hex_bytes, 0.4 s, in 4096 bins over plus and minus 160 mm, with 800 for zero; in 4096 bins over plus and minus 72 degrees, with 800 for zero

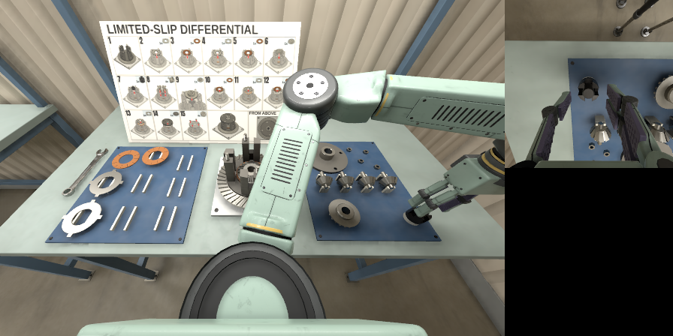R 450 381 197, 0 100 0, -100 0 0, 58. Base. Head 0 50. Camera 459, 0 77 64, 100 0 0

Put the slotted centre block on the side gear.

8007F69567FF800807845800800800800800
